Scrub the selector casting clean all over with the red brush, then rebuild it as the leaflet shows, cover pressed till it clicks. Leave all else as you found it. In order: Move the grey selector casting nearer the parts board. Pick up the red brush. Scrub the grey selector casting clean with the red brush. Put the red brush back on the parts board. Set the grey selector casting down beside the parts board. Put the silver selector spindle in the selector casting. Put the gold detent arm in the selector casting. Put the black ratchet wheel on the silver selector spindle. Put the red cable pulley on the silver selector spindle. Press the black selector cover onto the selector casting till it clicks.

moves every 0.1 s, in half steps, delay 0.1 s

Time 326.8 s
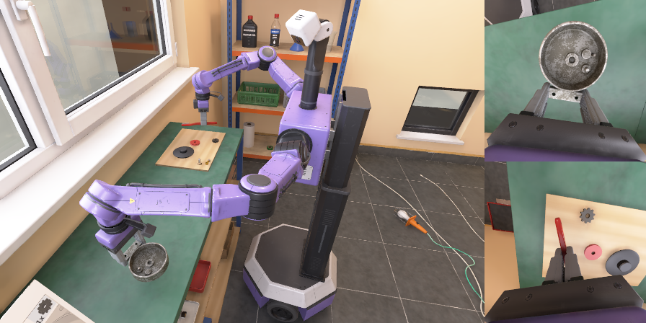C535 R455661561498600499519499402008e531589597 L429659370503599516450515415057e509613373

R498454486496448505500 L539446594524548504500e512542488
R498452486498448505500 L539446594524548506500
R496454485498448504500 L539448594525546507500
R496454485498450504500 L539448594525546507500
R496454483498450504500 L541446595527546508500
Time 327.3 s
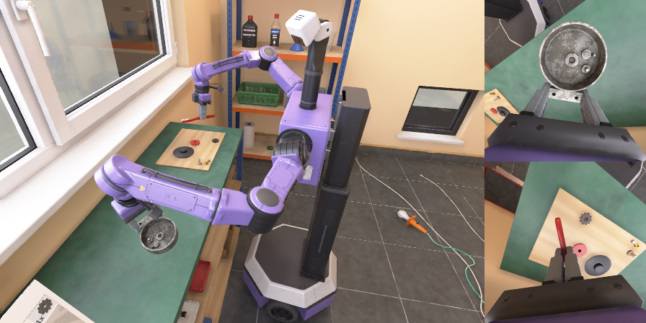C535 R455651558496600495552498415008e532589598 L436649388506595530425525438057e513622370

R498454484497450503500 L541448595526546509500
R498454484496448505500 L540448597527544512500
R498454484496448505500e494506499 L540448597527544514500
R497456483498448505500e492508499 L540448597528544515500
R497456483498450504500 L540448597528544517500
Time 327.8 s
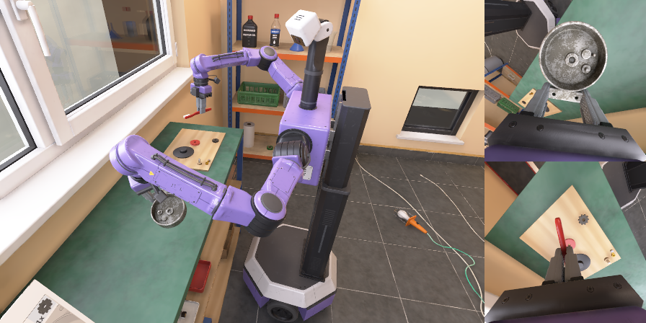C535 R454642554495600491579498438008e532589597 L444639407510589544409526468057e514624369

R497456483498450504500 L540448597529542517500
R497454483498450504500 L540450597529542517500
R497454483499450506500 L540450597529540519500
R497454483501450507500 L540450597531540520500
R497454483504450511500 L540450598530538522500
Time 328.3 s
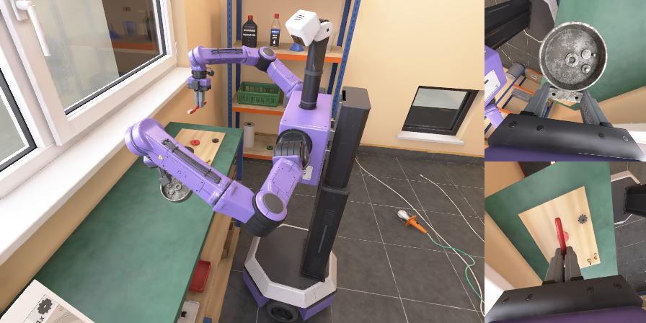C535 R453633551496599489595501469008e530590595 L451630425514581557402517500057e514624369

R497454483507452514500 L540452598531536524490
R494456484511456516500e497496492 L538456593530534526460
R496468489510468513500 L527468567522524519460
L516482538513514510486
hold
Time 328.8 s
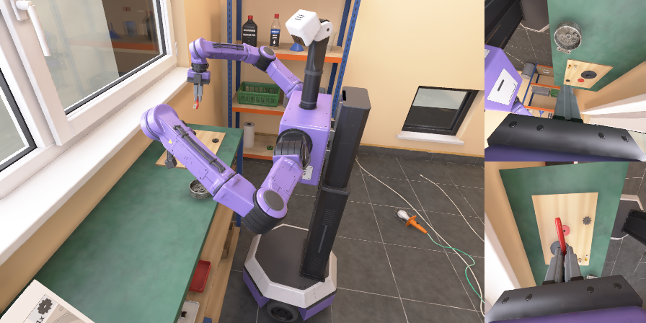C535 R452625548490599492599510498008e529589593 L458621443516572567403500523000e514622370

hold
hold
L506528511487502505527
L512558523472504509540
L516582533461504514540
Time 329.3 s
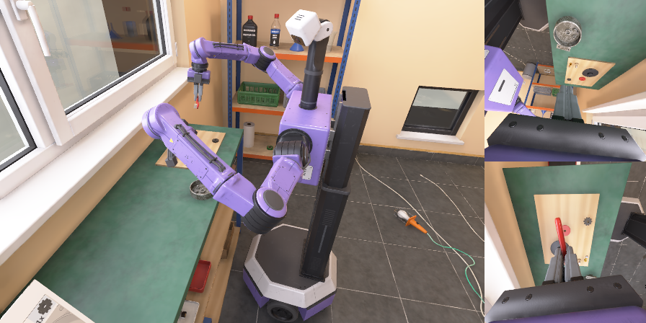C535 R452625548489599493599511500008e529589593 L459623444516573566403499525015e514622370

L518590539457504514540e487488505
L518590539456504516539
L519592537454506515510
L519590537456506516500
L519590537455506513500
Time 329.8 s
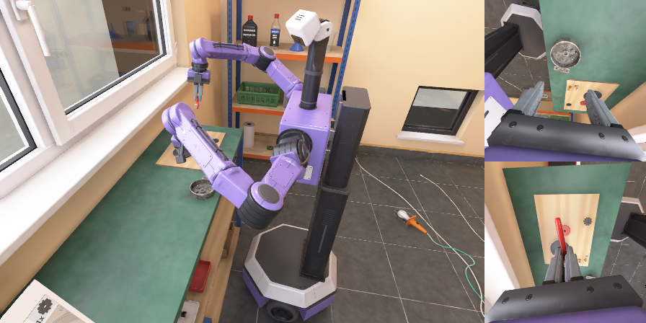C535 R452625548489599493599511500008e529589593 L463640451510591541404498529080e512619371

L519588537455506513500
L518588534455508513500
L518588534455508513500
L518582534459506513500
L513560525470504509500
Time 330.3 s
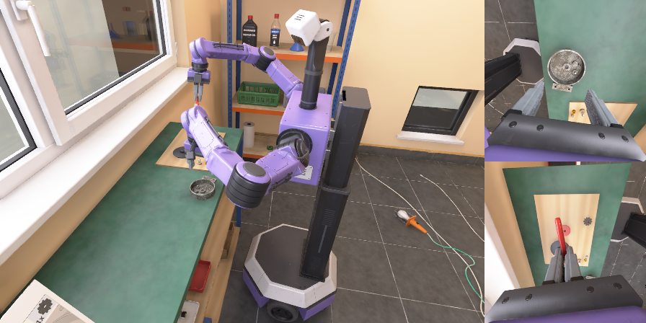C535 R452625548489599493599511500008e529589593 L466658458503599510406499534080e504608377

hold
hold
hold
hold
hold
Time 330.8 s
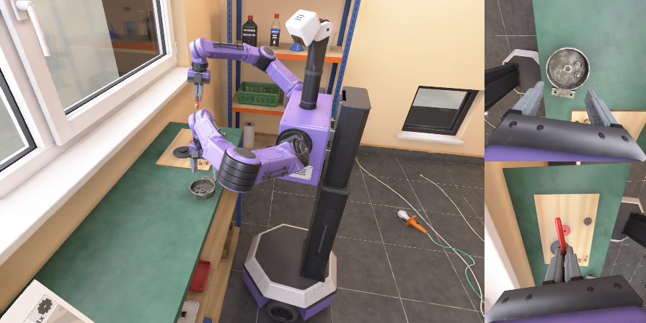C535 R452625548489599493599511500008e529589593 L467664461500600500406500535080e499601383

L508522521e484500512
L515546540e468498528
L517564545
L514566537
L508554521
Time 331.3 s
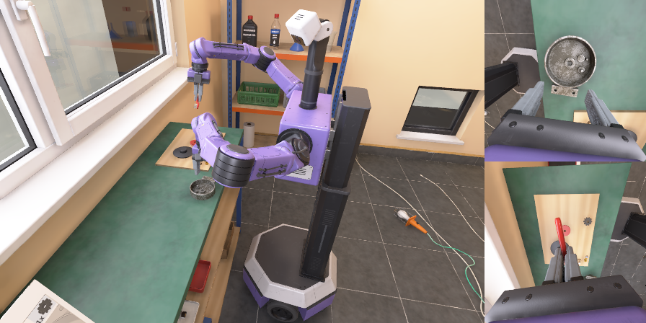C535 R452625548489599493599511500008e529589593 L469671466500600500406500535080e495601387

L505542509
hold
hold
L500504500
L500502500500500500460
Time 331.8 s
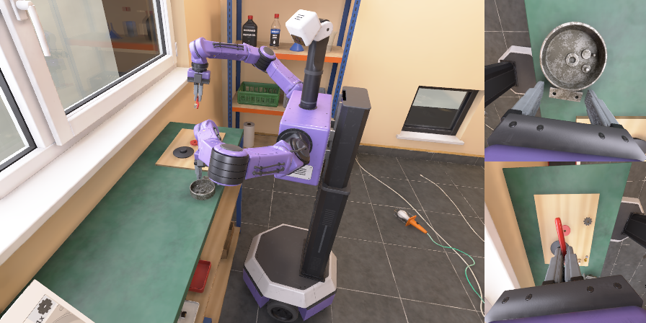C535 R452625548489599493599511500008e529589593 L470677468500600500406500535080e492602389

L500500500500500500460
L500500500500500500460
L500500500500500500490
L500496500500500500490
L500484500500500500490
L500470500
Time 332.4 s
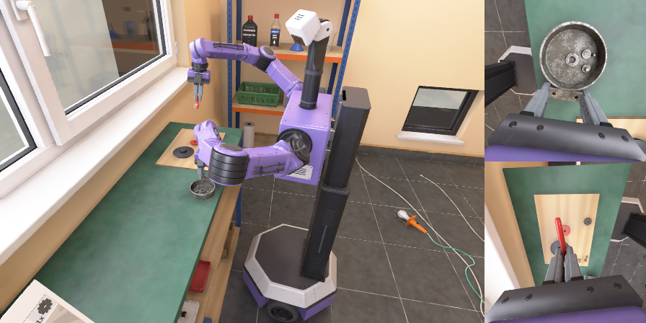C535 R452625548489599493599511500008e529589593 L470677468500600500406500535057e492602389

L500458500
L500456500
L500466500
L500480500500500500500
hold
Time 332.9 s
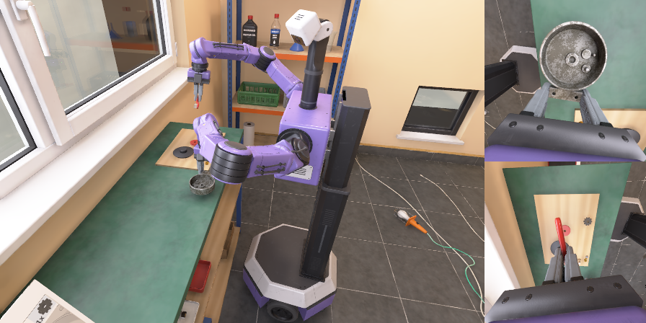C535 R452625548489599493599511500008e529589593 L470671468500600500406500535057e494600389

hold
hold
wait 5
R499484497506488507500 L504474511512508499500
R496470494510474513500 L509450524523518497500
R495456491513464519500 L513428534533526495500
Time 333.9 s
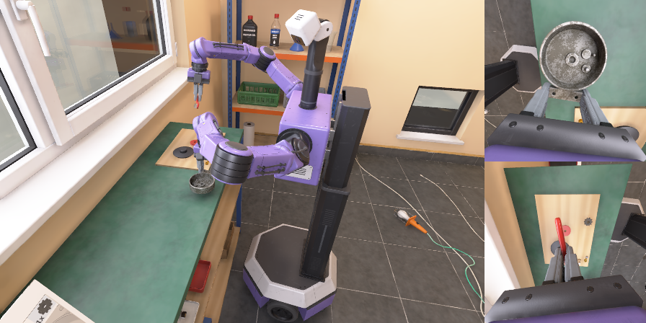C535 R452624548488599494599512502008e529589593 L470669468501600503407500537057e494600388

R494450489514460522500 L516420538537530495500
R494450489514460522500 L515418540538530497500
R492450488514458522500 L515418540540530498500
R491452485514458522500 L515418540539528500500
R491450485514458522500e500500500 L515418540539528500500
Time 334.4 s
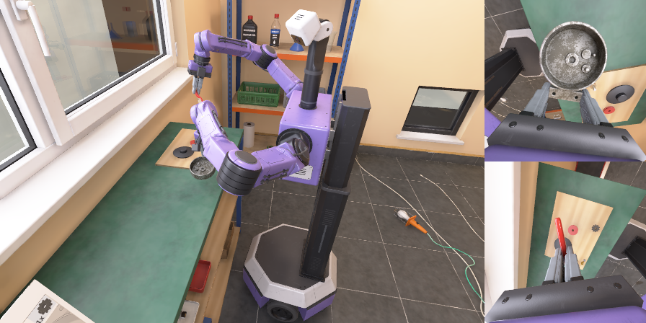C535 R450615546476597498592524531008e530586592 L473653476506596528416490554057e499603383

R492450483516460522500e498502499 L515418541540528503500
R492452483516460522500 L515418541540528503500
R492452483514460522500 L516418542541526505500
R491452481514460522500 L516418542541526505500
R492452479514458522500 L516418542542524508500
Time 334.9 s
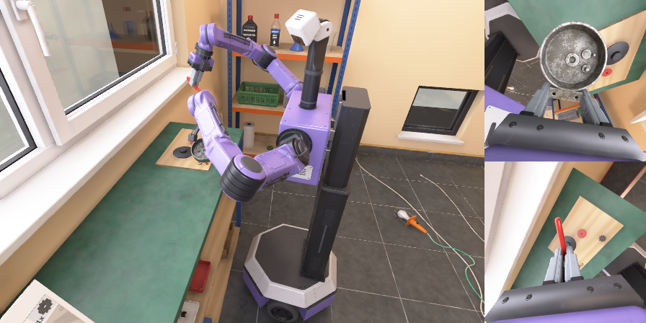C535 R449605543462592499575532558008e530586592 L476637484512585551428473563057e501605380

R492454474514458522500 L516416542544524509500
R490458469514458522500 L516416542543522510500
R489464465514460522500 L518416543543520510500
R489474460514460522500e486514496 L518418543543520512500
R489484460514462522500e485520500 L518418543545518513500
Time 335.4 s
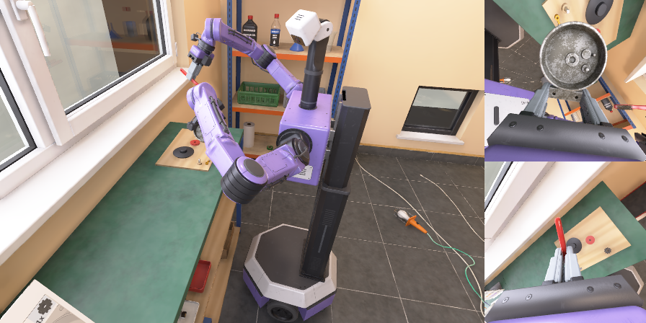C535 R447597537449586496551534579008e529586591 L479621493517568571440450563057e502606379

R491494470511472516500 L517418545546518516500
R495496482 L517418545546516516500
L517418545546516516500
R502498496499498502500 L519418546546514516500e485506509
L519420546546512516500
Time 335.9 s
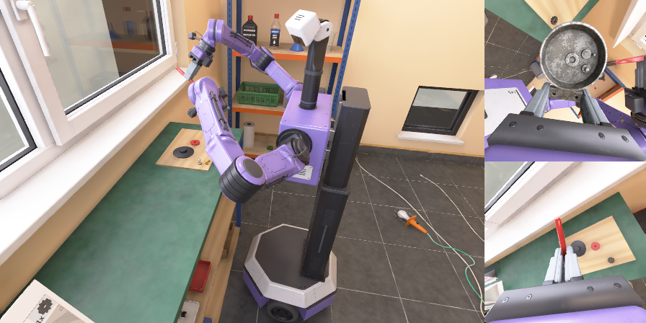C535 R445595532443582493536532588008e527589591 L483605502521546586454427550057e501606380

R500500500 L519424546543510517500
L514444532532506512500
hold
hold
hold
